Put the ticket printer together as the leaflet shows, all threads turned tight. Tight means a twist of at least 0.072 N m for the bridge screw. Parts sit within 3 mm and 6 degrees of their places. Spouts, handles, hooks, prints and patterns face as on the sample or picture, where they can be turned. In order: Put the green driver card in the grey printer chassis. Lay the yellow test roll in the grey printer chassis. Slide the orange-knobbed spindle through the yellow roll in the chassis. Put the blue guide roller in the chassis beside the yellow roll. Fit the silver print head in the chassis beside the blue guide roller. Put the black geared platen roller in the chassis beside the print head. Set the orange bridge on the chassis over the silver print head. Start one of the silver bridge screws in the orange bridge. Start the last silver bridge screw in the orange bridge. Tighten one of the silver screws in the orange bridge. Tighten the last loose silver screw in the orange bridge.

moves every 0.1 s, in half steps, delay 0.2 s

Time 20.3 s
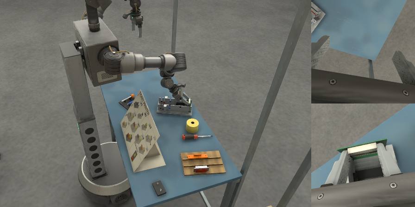C540 R560795611572569492489500401047e533699586 L469697677500600500458500591110e434618729

hold
R502502499500500500510
hold
hold
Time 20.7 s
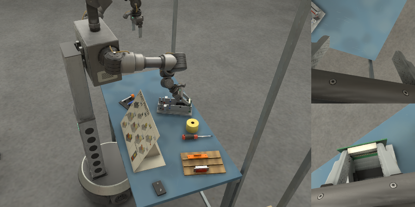C540 R560795611572569492489500401047e533699586 L469697677500600500458500591110e434618729

R501500502
R496496502
R481486503501500502500
R467472501502500504500
